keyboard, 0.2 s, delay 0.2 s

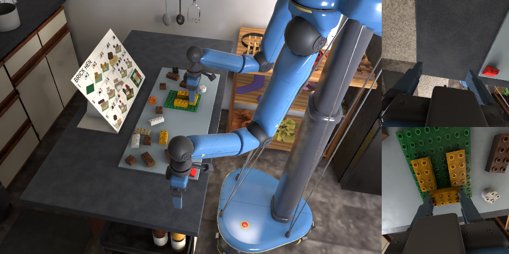R 30 946 1158, 0 100 0, 21 0 98, 56. L -17 912 602, 0 100 0, 19 0 98, 94. Base. Camera 1910, 1 71 71, 100 -2 0

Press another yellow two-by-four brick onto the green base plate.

R> a4 f2 w1 x10
